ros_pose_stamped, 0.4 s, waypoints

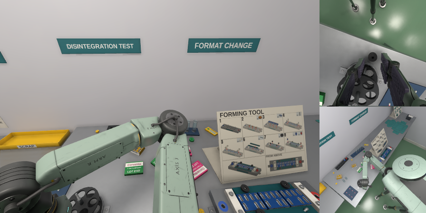R 324 288 59, -1 0 -100, -56 83 0, 39. Base. Camera 246 15 541, 86 14 -49, 16 -99 0
pose: {position: {x: 0.3235, y: 0.2880, z: 0.0590}, orientation: {x: 0.293, y: -0.956, z: 0.001, w: 0.003}}
gripper: {position: 0.0390}
base: {forward: 0.0000, left: 0.0000, turn_left: 0.000}

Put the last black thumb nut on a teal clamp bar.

pose: {position: {x: 0.3239, y: 0.2879, z: 0.0263}, orientation: {x: 0.293, y: -0.956, z: -0.001, w: 0.002}}
base: {forward: 0.0001, left: -0.0001, turn_left: 0.000}
